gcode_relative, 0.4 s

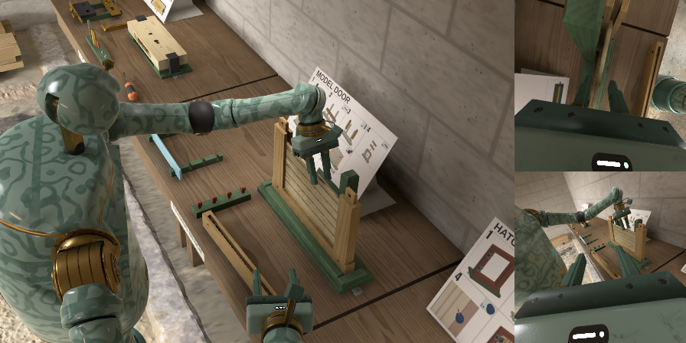R 387 -295 420, 16 97 -16, 99 -17 -1, 54. L 623 145 242, 11 -39 -91, -97 -26 0, 30. Base. Camera 187 -1024 1323, 17 74 -65, 98 -22 0

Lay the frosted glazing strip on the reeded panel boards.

T2 G91 G1 X-65.9 Y-17.2 Z38.3
